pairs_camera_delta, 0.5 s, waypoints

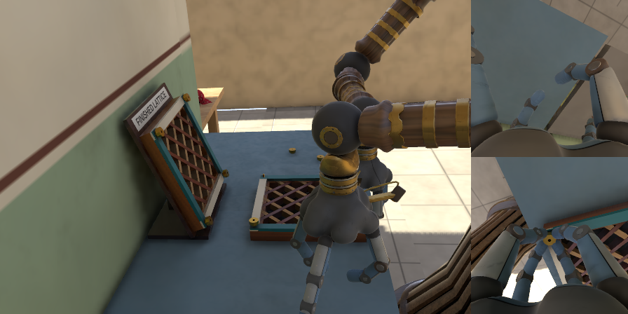R 321 158 1141, 9 90 42, -34 -37 86, 19, tips 0 -19 179, 19 1 178, 0 19 179, -19 0 178. L 183 210 804, 9 90 42, 85 15 -51, 33, tips 0 26 163, 146 0 157, 0 -26 162, -146 0 158. Base. Camera 713, -9 -90 -42

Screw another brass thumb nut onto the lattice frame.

R: position x=+1 y=+0 z=+0 rotation rx=+0.0 ry=+0.0 rz=-0.1 grip=+8 thumb thumb_x=+0 thumb_y=-5 thumb_z=+1 index index_x=+5 index_y=+0 index_z=+0 middle middle_x=+0 middle_y=+5 middle_z=+0 ring ring_x=-5 ring_y=+0 ring_z=+1 | L: position x=+0 y=+0 z=+0 grip=+1 thumb thumb_x=+0 thumb_y=-1 thumb_z=+0 index index_x=+0 index_y=+0 index_z=+0 middle middle_x=+0 middle_y=+1 middle_z=+0 ring ring_x=+0 ring_y=+0 ring_z=+0 | base forward=+0 left=+0 turn_left=+0.0
